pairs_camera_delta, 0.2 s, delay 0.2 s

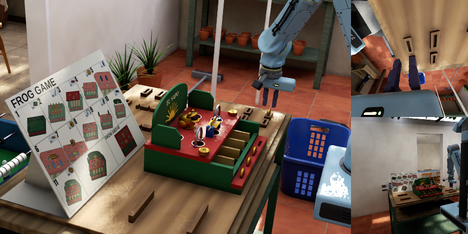R 292 -48 1658, -5 91 41, -93 -20 32, 18. Camera 730, 5 -91 -42

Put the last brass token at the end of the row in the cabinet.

position x=+17 y=-3 z=+64 rotation rx=+0.2 ry=+0.1 rz=+0.0
